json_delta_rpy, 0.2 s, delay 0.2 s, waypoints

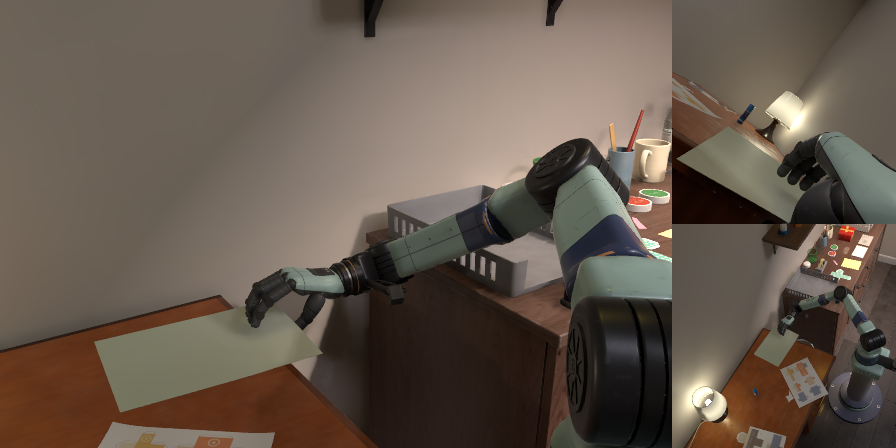R 623 57 759, 5 73 -68, 5 68 73, 46, tips 15 17 125, 21 78 125, 4 77 125, -12 77 122, -28 79 110. Camera -248 457 1278, 81 -49 -34, -52 -85 -1

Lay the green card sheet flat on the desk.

{"arm": {"position": {"x": -1.4, "y": -7.2, "z": 12.2}, "rotation": {"roll": -0.1, "pitch": 0.1, "yaw": 0.0}, "grip": 0.34, "thumb": {"thumb_x": 0.0, "thumb_y": 10.2, "thumb_z": -1.0}, "index": {"index_x": 0.0, "index_y": -7.0, "index_z": 0.0}, "middle": {"middle_x": 0.0, "middle_y": -6.0, "middle_z": 0.0}, "ring": {"ring_x": 0.0, "ring_y": -8.9, "ring_z": 0.0}, "little": {"little_x": 0.0, "little_y": -8.0, "little_z": 0.0}}}
